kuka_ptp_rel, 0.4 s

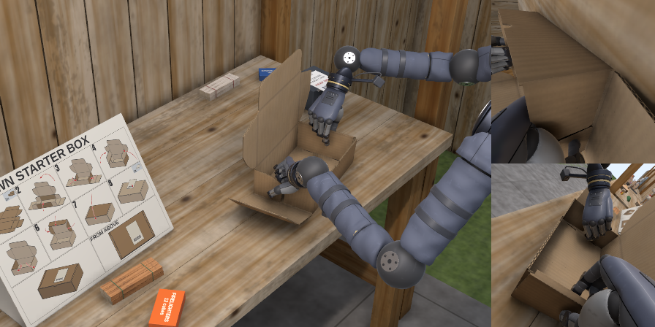R joints 54 14 -53 61 83 -74 -65, 578 -12 50, 0 6 -100, -9 99 6, 4, tips 15 30 124, 17 52 122, 6 46 60, -10 43 56, -22 42 51. L joints 15 34 -24 99 44 -47 -80, 588 230 25, 73 23 -64, -15 97 18, 0, tips 18 -35 107, 20 -49 107, 6 -46 63, -10 -43 56, -22 -42 51. Torso joints 733. Base. Camera -266 1485 1180, 49 -65 -58, -80 -60 1

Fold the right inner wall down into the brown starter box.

R: PTP_REL {A1 -3.18, A2 2.02, A3 6.64, A4 1.18, A5 8.06, A6 -0.57, A7 -5.68}
R: GRIP(8.4)
R: SET_thumb({thumb_x -1.8, thumb_y -16.7, thumb_z 3.5})
R: SET_index({index_x -2.4, index_y 12.5, index_z 3.9})
L: PTP_REL {A1 -0.42, A2 0.10, A3 0.15, A4 0.71, A5 -0.42, A6 -0.05, A7 0.38}
L: GRIP(0.3)
SET_base({forward 0.0, left 0.0, turn_left 0.05})
